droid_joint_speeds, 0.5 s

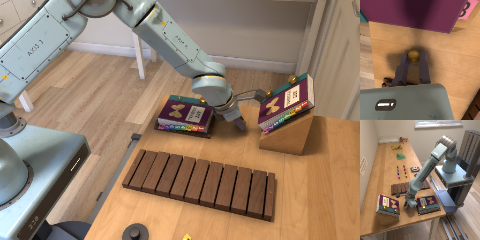R joints -50 53 -23 93 -125 -12 -25, 608 362 28, 47 18 -86, 34 -94 -1, 23. Torso joints 495. Base. Camera 653 -278 611, -26 70 -66, 95 29 -6

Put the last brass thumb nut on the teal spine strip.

[-0.51, -0.35, -0.30, 0.44, -0.01, -0.02, 0.19, 0.99, 0.000, 0.000, 0.000, 0.000]
